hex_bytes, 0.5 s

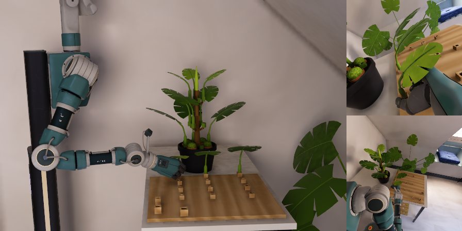R 9 542 1699, 34 54 77, 90 4 -43, 14, tips 15 27 125, 15 67 125, 6 44 75, -10 40 66, -21 39 59. Base. Camera 594, 0 19 98, 100 2 0

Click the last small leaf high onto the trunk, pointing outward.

800800800800800800FFF7F585B8018027A5801800800800800800800800800800800800800
